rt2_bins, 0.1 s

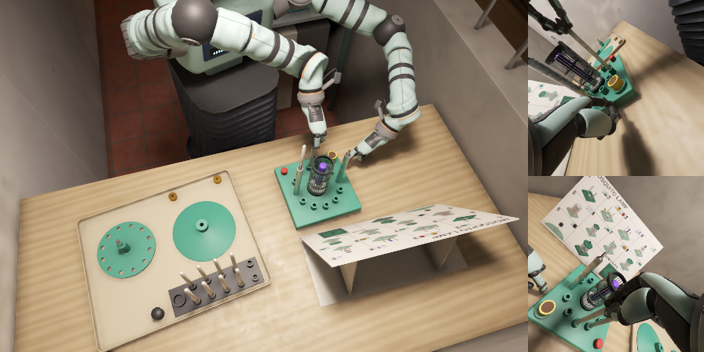R 500 51 182, 0 0 -100, 94 -33 0, 0, tips 13 33 104, 21 44 106, 5 48 105. L 546 206 28, 0 0 -100, -14 99 0, 0, tips 28 -65 80, 24 -92 102, 5 -34 54. Base. Camera 905 -325 1000, -41 22 -89, 49 87 -1

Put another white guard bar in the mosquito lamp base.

0 128 128 127 128 128 128 254 128 128 128 128 128 128 128 128 128 128 128 128 128 128 128 255 128 128 128 128 128 128 128 128 128 128 128 128
